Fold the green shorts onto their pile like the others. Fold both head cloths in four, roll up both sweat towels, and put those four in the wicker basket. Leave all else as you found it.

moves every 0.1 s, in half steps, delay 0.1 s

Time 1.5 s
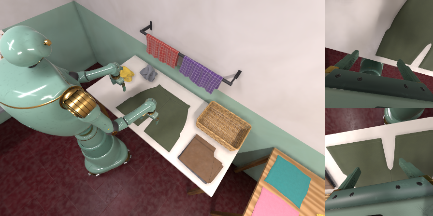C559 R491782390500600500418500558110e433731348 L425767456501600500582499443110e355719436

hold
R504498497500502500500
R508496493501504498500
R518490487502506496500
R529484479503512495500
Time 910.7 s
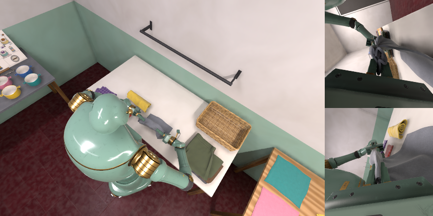C559 R505786371424508564527594520010e546743274 L482785390576508436516594531012e378743418

R501500498431508557500e518482509 L497500501433492558500
R501500498431508557500 L497500501433492558500
R503500499431508557500 L497500501433492558500
R503500499431508557500 L497500501431492557500e508482520
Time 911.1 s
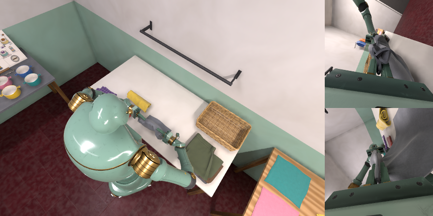C559 R504786371423508564484594469010e550740277 L482785389576509436473594480011e379740421

R504500497431508557500 L497500501431492557500
R502498496431508557500 L498500504433492558500
R501498498431508557500 L496500503433492558500
R503500499431508557500 L497500501433492558500
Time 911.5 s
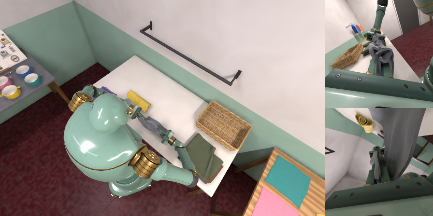C559 R504786371424508564448551431010e552737279 L482785390576508436442552438011e382737424

R504500497431508557500 L497498501433492558500
R504500497431508557500 L497498501433492558500
R503500499431508557500 L497500501433492558500
R501500498431506557500e515478519 L497500501431492557500
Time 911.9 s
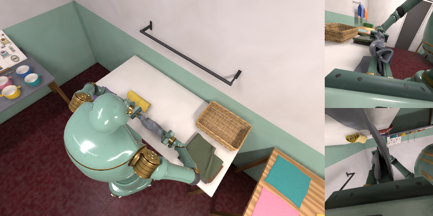C559 R504786371424508564435493424010e554735280 L482785389577509436436495423011e383734427

R501500498431506557500 L497498501431492557500
R503500499431508557500 L497498501433492558500
R502500496431508557500 L497500501434492556500
R500498496431506557500 L497500501432492555500e522482518
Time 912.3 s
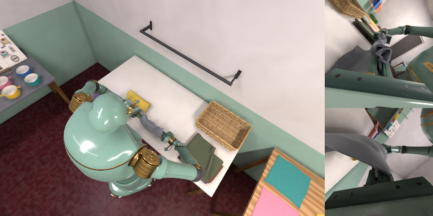C559 R505786371424509565452426453009e557730285 L482785390577509436461427443011e387730430

R501498498433506558500 L499498502431492557500
R500500500433506558500 L499498502431492557500
R501498498431506557500 L498498499431492557500
R501498498431508557500 L498498499432492555500
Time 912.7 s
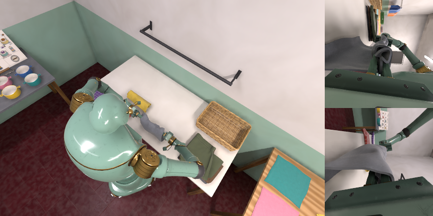C559 R505786371424509564491400502009e560727289 L482785390577509436503401489011e392726434

R499500497433508558500 L498498499432492555500
R499498497433506558500 L498500499432492555500
R500498500436506555500e506480528 L498500499435494552500
R500498500442506549500 L499498502443494547500
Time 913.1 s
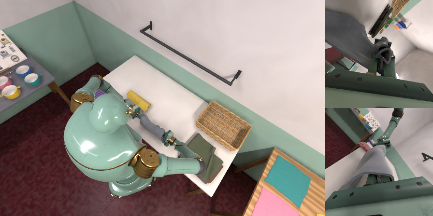C559 R505786371424509564533420550009e561723294 L482785389576509436542418539011e397723436

R499500497453506539500 L499498502453494539500
R499500497464504531500 L498500499464496531500
R501498498475502523500 L498500499476498521500
R501498498485502512500 L498500499485498512500
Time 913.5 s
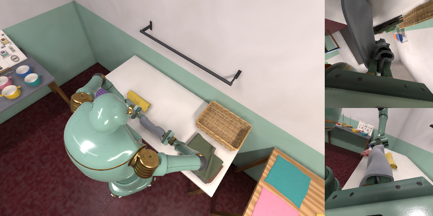C559 R505786371424509564552449569009e562722297 L482785390576509436558447562011e399721436

R500498500493502505500 L500498500493498505500
hold
hold
hold
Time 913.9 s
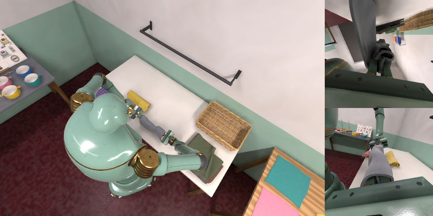C559 R505786371424509564555457572009e562721297 L482785390576509436560454566011e400720437

hold
R502496501 L499496502
R503492504 L502492505497500501500
R507484508 L506486510
R512480511500500500500 L511480514
R518478518503498499500 L515478519499500502500
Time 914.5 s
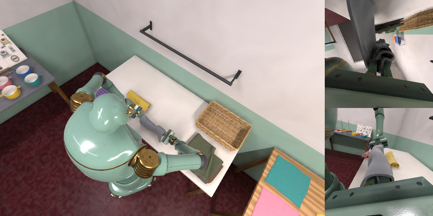C559 R505784372424509564555457571009e562720297 L482783391576508436560455566011e400719437

R520478523 L520480523
R522484527 L521486529
R526492529500500500500 L524490532
R529494531501500498500 L526494533
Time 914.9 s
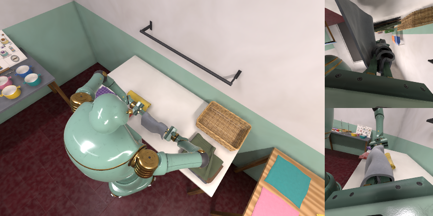C559 R510780378423509564554456572009e563717302 L487779397576509436561455566011e404715439

R530494533 L528496534501500498500
R530496533502502501500 L528496537
R530496533503502499500 L528496537503498499500
R530496533 L528498537
